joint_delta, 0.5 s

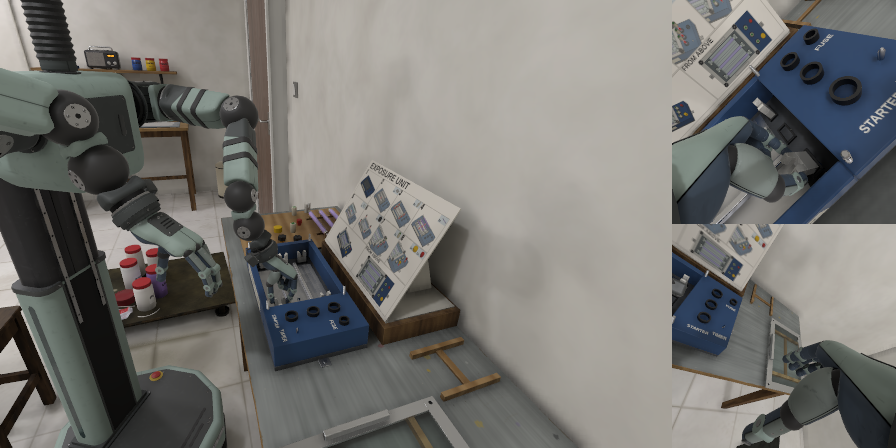R joints 138 56 37 134 51 24 -23, 442 -251 1058, 0 0 -100, 100 1 0, 81, tips 13 -8 104, 18 87 105, 3 87 105, -11 87 102. L joints 92 -7 44 78 49 16 31, 508 -4 850, -10 -25 -96, -87 -45 21, 12, tips 13 -21 104, 13 -55 105, 6 -37 53, -8 -36 47. Torso joints 838. Base. Camera 741 -670 1376, -14 90 -42, 98 17 4

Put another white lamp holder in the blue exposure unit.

R503496502501503496506500t500500500i500500500m500501500r500500500 L453390507294630369406488t502481494i503518493m500500500r500501500 T498 B500500500
